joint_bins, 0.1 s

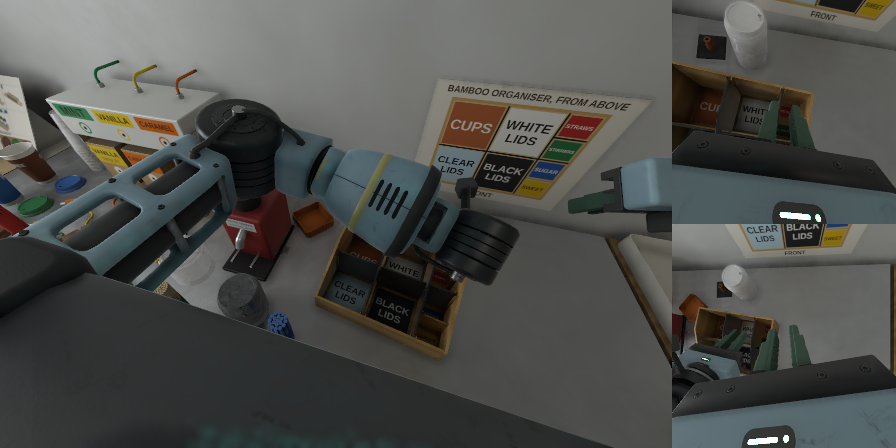R joints 83 54 -44 126 -111 97 45, 470 -246 344, 56 14 -82, 25 -97 0, 17. L joints 105 -1 -101 99 -133 83 99, 476 -101 197, 66 -9 -75, -13 -99 0, 17. Torso joints 491. Base. Head 17 49. Camera 123 23 592, 63 19 -75, 29 -96 0

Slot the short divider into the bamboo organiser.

128 128 128 128 128 129 129 39 128 128 128 129 128 128 128 39 128 127 129 128 128 128
